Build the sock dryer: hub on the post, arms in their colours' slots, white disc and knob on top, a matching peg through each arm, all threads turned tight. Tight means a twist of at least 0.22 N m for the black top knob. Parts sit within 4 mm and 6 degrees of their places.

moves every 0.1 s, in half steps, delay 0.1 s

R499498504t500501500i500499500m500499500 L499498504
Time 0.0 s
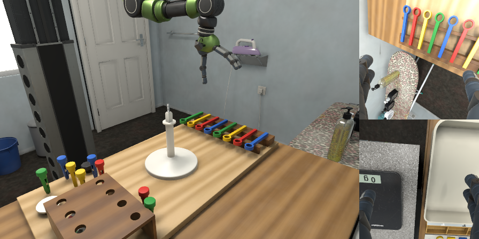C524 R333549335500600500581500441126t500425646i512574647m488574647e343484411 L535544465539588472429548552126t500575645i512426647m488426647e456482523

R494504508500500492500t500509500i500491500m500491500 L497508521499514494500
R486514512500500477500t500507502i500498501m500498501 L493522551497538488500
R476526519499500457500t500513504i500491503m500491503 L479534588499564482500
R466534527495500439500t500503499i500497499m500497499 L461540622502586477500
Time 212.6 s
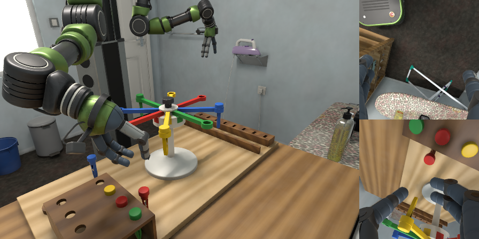C524 R473563353538591519410531529032t500475645i512524647m488524646e431497431 L541543590500600500551500586126t500575645i512426647m488426647e447504574

R473574468464446559500
R483550482480468536500
hold
R495508497
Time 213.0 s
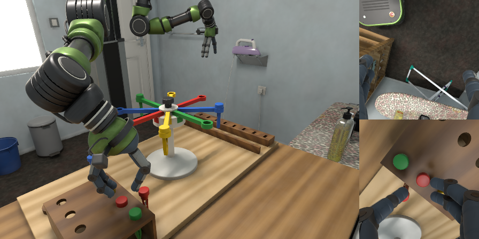C524 R467576346499600501400499492032t500475645i512524647m488524646e437494425 L541543590500600500551500586126t500575645i512426647m488426647e447504574

R498500500498498500500
hold
hold
hold
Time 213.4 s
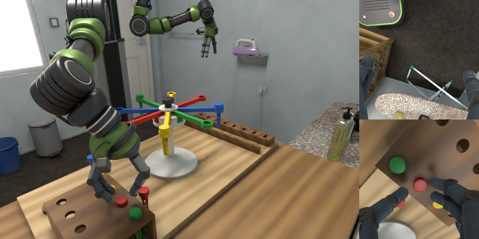C524 R467577345497600500401497490032t500475645i512524647m488524646e437493424 L541543590500600500551500586126t500575645i512426647m488426647e447504574

R499512502
R497526503
R497530503
R499524502
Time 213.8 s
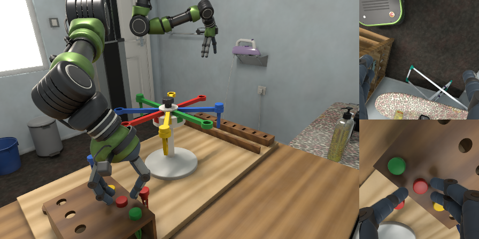C524 R467579345497600500401497490032t500475645i512524647m488524646e437493424 L541543590500600500551500586126t500575645i512426647m488426647e447504574

hold
hold
Rt500499501
hold
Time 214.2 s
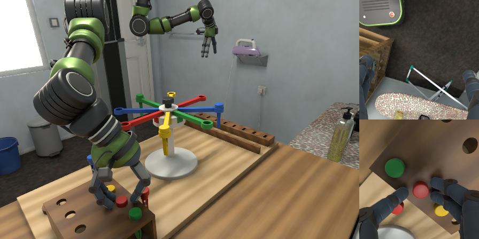C524 R467581345497600500401497490031t500476645i512524647m488524646e437492422 L541543590500600500551500586126t500575645i512426647m488426647e447504574

hold
Rt500507501i500491500m500492500
Rt500501500i500498500m500499500
Rt500505499i500496499m500497499
R497502503500500502500t500509497i500494498m500494498
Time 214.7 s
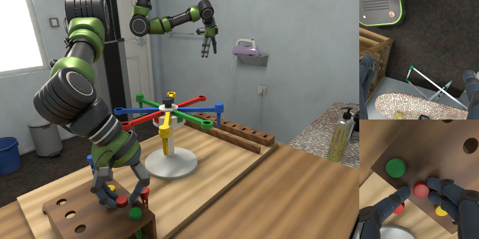C524 R467581345497600500401497490025t500478645i512520647m488520646e437492422 L541543590500600500551500586126t500575645i512426647m488426647e447504574

Rt500510497i500492498m500492498
R497500503m500494499
hold
hold
Rm500495499
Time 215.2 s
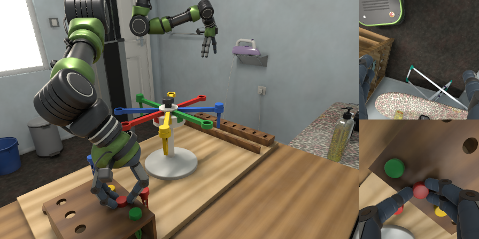C524 R466582345497600500401497490017t500483644i512517646m488517646e437492422 L541543590500600500551500586126t500575645i512426647m488426647e447504574

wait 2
R499462502
R499420502
R500370502
R502342510
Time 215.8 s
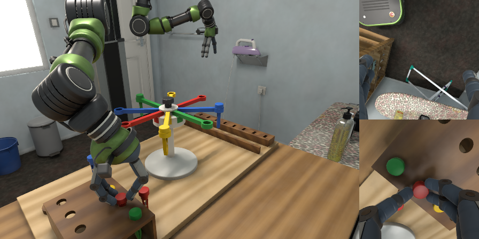C524 R467577345497600500401497490017t500483644i512517646m488517646e437493424 L541543590500600500551500586126t500575645i512426647m488426647e447504574

R510328524500496500500
R519328543500492500500
R537344571500484500500
R552364596502478500500
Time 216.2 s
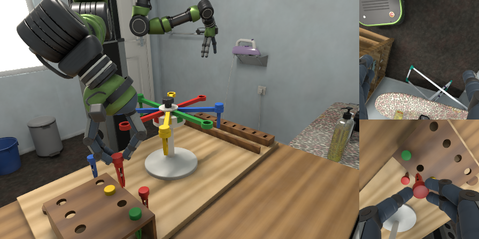C524 R468552347497600499401497488017t500483644i512517646m488517646e437497431 L541543590500600500551500586126t500575645i512426647m488426647e447504574

R567394623502472500500
R576420642502470500500
R582446652502466500500
R584466658502466500500
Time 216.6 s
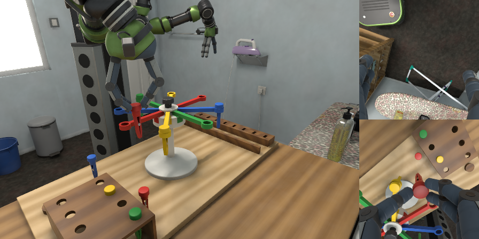C524 R478533364497600498403497475017t500483644i512517646m488517646e438501440 L541543590500600500551500586126t500575645i512426647m488426647e447504574

R587484661502464500500
R587494661502464500500
R586500658502464500500
R584502652502466500500
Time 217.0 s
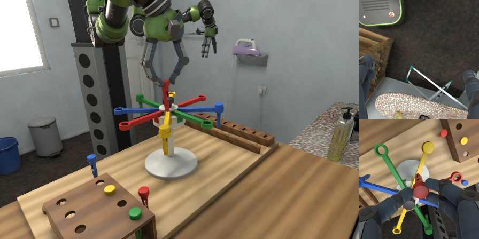C524 R492529389497600498410496457017t500483644i512517646m488517646e439504453 L541543590500600500551500586126t500575645i512426647m488426647e447504574

R581504645502468500500
R575504638502470500500
R570506629501472498500
R563510618501474498500
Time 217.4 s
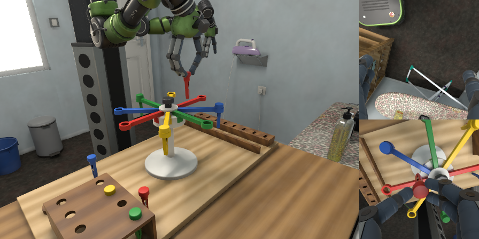C524 R505529413497600498419496441017t500483644i512517646m488517646e438506462 L541543590500600500551500586126t500575645i512426647m488426647e447504574

R553516600500478498500
R541522578500482500500
R525520549
R513512526
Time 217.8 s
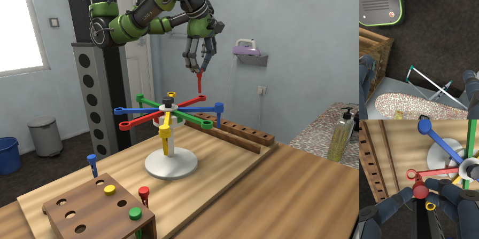C524 R514531429497600497428496431017t500483644i512517646m488517646e437506466 L541543590500600500551500586126t500575645i512426647m488426647e447504574

R504504509501498498500
hold
hold
Rm500494498
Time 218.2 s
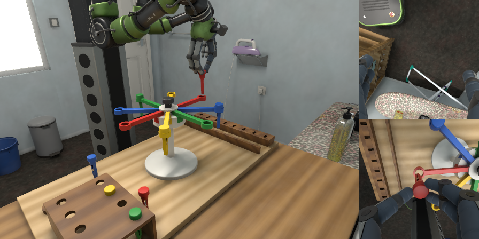C524 R516533433498600497429496429017t500483644i512517646m488517646e437506466 L541543590500600500551500586126t500575645i512426647m488426647e447504574

hold
hold
R498500499
hold
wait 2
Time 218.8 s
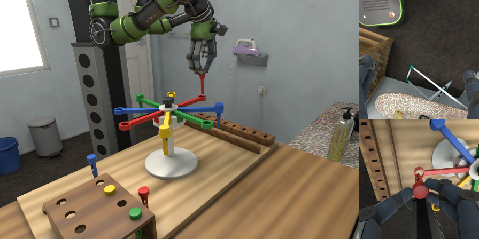C524 R516533432498600497429497429017t500483644i512517646m488517646e437506466 L541543590500600500551500586126t500575645i512426647m488426647e447504574

R498518500501500504500
R498538500500500506500
R498556500500500506500
R498562500
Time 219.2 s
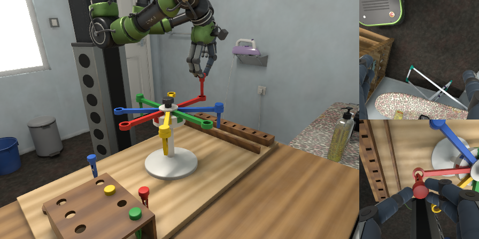C524 R516537432496600497429495429017t500483644i512517646m488517646e437506466 L541543590500600500551500586126t500575645i512426647m488426647e447504574

R496562501
R498562500
R498554500
R498546500
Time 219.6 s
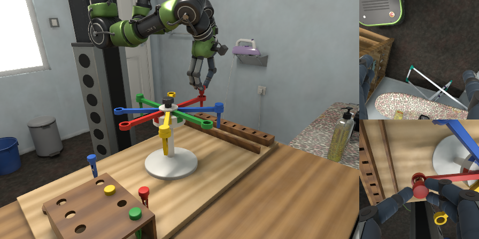C524 R516547432495600497429494429017t500483644i512517646m488517646e435506467 L541543590500600500551500586126t500575645i512426647m488426647e447504574

R498528500
hold
hold
hold
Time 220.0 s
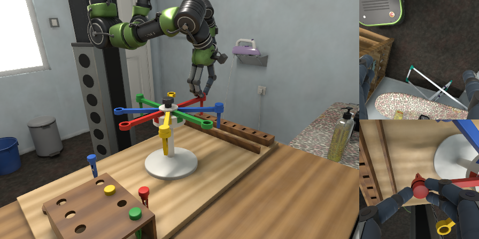C524 R516552432495600497429494429017t500483644i512517646m488517646e435506468 L541543590500600500551500586126t500575645i512426647m488426647e447504574

hold
Rt500503500i500498500m500497499
R498498500t500501500i500499500m500499500
R498496500t500499500i500501500m500502500
Rt500497500i500503500m500503500
R498496500t500496500i500504500m500504500
R498490499
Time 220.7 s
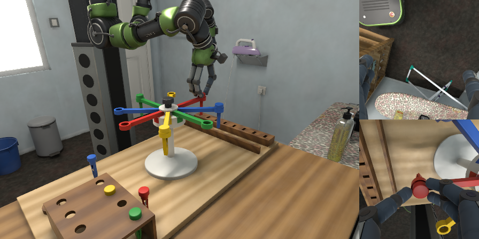C524 R516551432495600497429495429021t500481645i512519646m488519646e434506468 L541543590500600500551500586126t500575645i512426647m488426647e447504574

R493466489500504500500t500497500i500504500m500503500
R486442471500512500500t500497500m500503500
R469432429500526500500
R451440391500540498500t500498501
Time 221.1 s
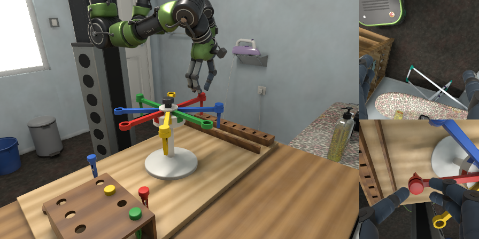C524 R515546430495600497427495432029t500477645i512523646m488523646e435506467 L541543590500600500551500586126t500575645i512426647m488426647e447504574

R437456359500550498500i500501500
R431472344500556498500
R428484339498558499500
R427492337498558500500
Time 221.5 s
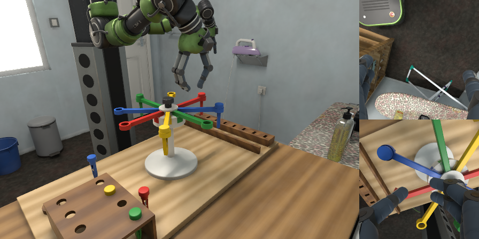C524 R506539408496600499411496454032t500475646i512524646m488524646e437506463 L541543590500600500551500586126t500575645i512426647m488426647e447504574

R427496337498558500500
R430500338498558500500
R430506340498558499500
R431512342498558499500
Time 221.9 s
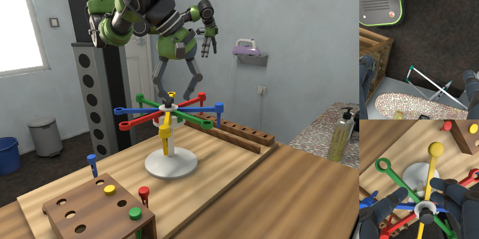C524 R495539381496600501401496485032t500475646i512524646m488524646e439504454 L541543590500600500551500586126t500575645i512426647m488426647e447504574

R432524348498556500500
R436536355498554500500
R441554368498548500500
R449568381496544501500
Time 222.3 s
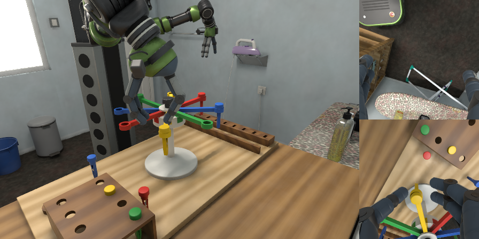C524 R484543357497600502401496515032t500475646i512524646m488524646e440501441 L541543590500600500551500586126t500575645i512426647m488426647e447504574

R456586400496536501500
R463600419496530501500
R472610441498522500500
R481614459498516500500
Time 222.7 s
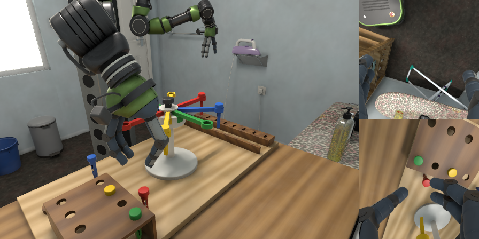C524 R477557341497600502406496535032t500475646i512524646m488524646e440496430 L541543590500600500551500586126t500575645i512426647m488426647e447504574

R488610476498510500500
R493598489
R496568499
hold
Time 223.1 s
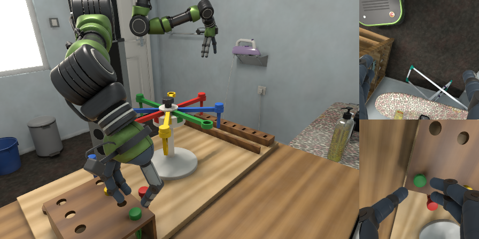C524 R475574336497600502409496540032t500475646i512524646m488524646e441492423 L541543590500600500551500586126t500575645i512426647m488426647e447504574

hold
hold
hold
hold
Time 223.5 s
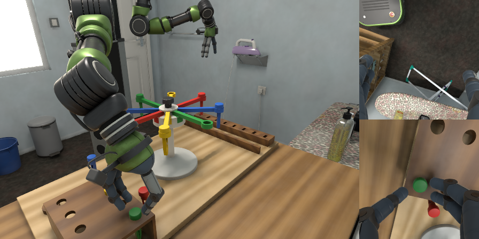C524 R475577336497600502409496541032t500475646i512524646m488524646e441491421 L541543590500600500551500586126t500575645i512426647m488426647e447504574

hold
hold
R500496502
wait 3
R499512502
R499526502
R499530502
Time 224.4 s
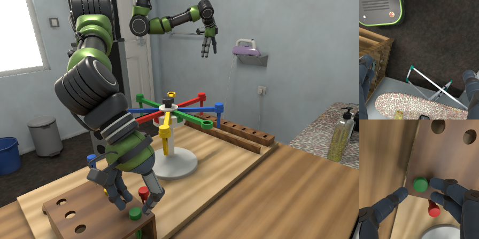C524 R475577336497600502409496541032t500475646i512524646m488524646e442491421 L541543590500600500551500586126t500575645i512426647m488426647e447504574

R499522502
R499512502
hold
hold
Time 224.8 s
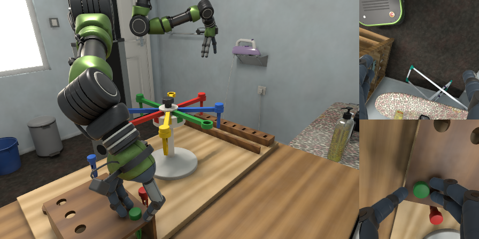C524 R475582336497600502409496541032t500475646i512524646m488524646e442489419 L541543590500600500551500586126t500575645i512426647m488426647e447504574

hold
Ri500496500m500497500
Ri500489500m500489500
Rt500503499i500499500m500499500
Rt500507498i500499499m500499499
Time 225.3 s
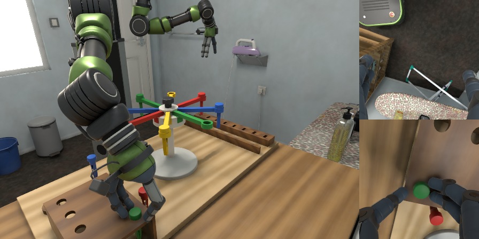C524 R475582336497600502409496541029t500475646i512520647m488521646e442489419 L541543590500600500551500586126t500575645i512426647m488426647e447504574

Rt500510497i500499498m500500498
Rm500498499
hold
hold
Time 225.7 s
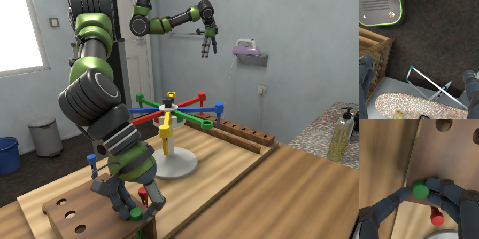C524 R476582336497600501409496541025t500477645i512519645m488519645e442489419 L541543590500600500551500586126t500575645i512426647m488426647e447504574

Rt500507498
hold
R499496502500500500500
hold
hold
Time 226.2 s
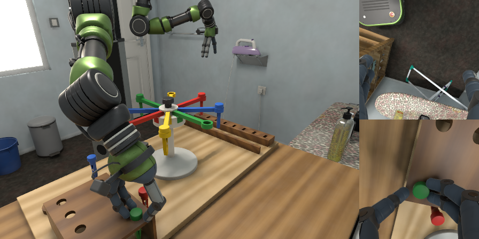C524 R476582336497600501409497541024t500477645i512519645m488518645e442489419 L541543590500600500551500586126t500575645i512426647m488426647e447504574

hold
hold
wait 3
R497492505500486500500t500506498i500499500
R495488505500470500500t500503500i500502501m500502501
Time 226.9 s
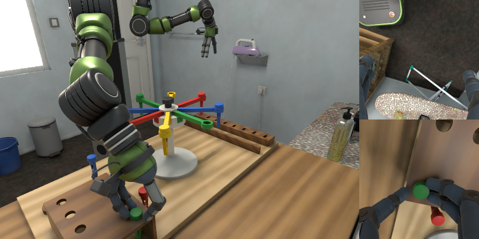C524 R476582336497600501409497541024t500477645i512519645m488518645e442489419 L541543590500600500551500586126t500575645i512426647m488426647e447504574

R494488508500442500500t500499500i500504501m500505501
R494490508498424500500t500497501i500505501m500505501
R497492505500436498500t500496501m500504501
R499494502500462498500
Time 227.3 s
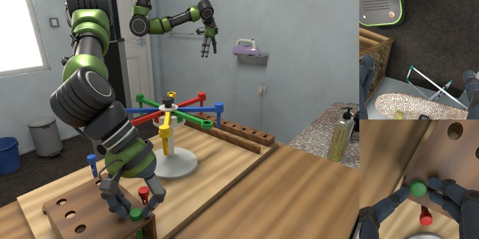C524 R475581337496600500401496511029t500477645i512522646m488522646e442487415 L541543590500600500551500586126t500575645i512426647m488426647e447504574

R499496502
R499498502500496500500
hold
hold
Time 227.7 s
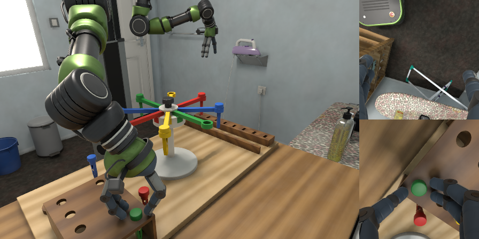C524 R475580336497600500400497500031t500475646i512524646m488524647e442484412 L541543590500600500551500586126t500575645i512426647m488426647e447504574

hold
R500498502
R502500500
R502504500
